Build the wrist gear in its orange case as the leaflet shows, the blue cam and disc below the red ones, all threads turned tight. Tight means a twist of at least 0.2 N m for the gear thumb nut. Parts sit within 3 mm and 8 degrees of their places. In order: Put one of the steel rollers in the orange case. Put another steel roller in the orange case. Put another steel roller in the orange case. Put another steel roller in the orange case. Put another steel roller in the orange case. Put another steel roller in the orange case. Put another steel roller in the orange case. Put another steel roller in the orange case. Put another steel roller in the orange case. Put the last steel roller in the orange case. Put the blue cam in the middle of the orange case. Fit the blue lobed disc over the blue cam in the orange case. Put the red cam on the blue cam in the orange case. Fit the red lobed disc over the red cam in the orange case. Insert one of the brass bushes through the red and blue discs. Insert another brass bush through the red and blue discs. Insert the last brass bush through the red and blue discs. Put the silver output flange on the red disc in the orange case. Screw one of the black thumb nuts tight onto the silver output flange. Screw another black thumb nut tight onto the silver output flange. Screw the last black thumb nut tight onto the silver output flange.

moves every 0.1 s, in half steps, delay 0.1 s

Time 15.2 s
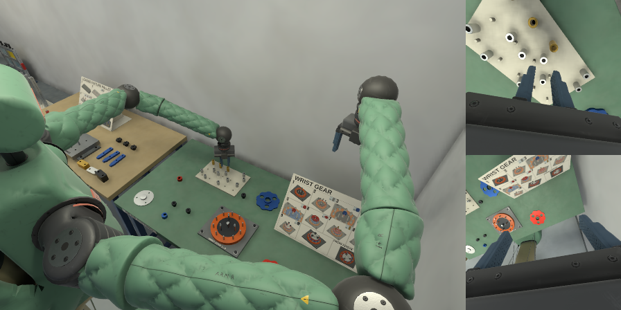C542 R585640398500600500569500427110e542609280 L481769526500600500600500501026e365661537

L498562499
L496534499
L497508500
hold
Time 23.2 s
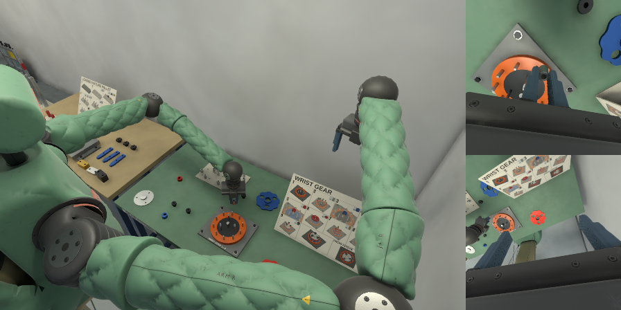C542 R585640398500600500569500427110e542609280 L493764454500600500600500501015e395664524

L493484391e556516460
L493484391e559514457
L492490393
L492508403
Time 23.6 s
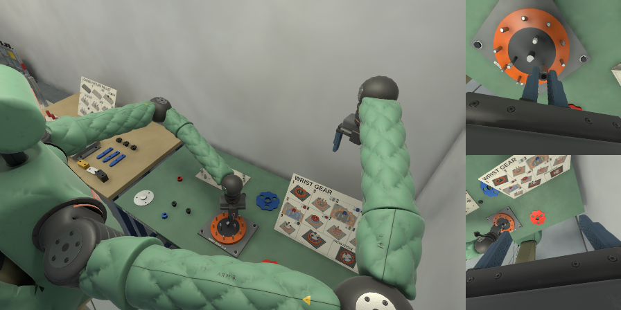C542 R586640398500600500569500427110e542609280 L492761431500600500600500501015e406666517

L493526424
L494534452
L497530488
L497518500498500499500
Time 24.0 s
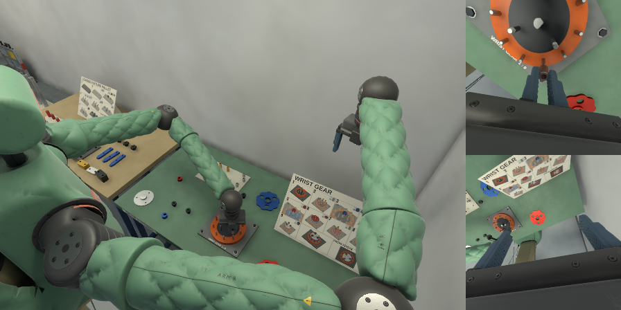C542 R586640398500600500569500427110e542609281 L492766417500600501600500501015e414672509

hold
hold
L496496499
L497498498
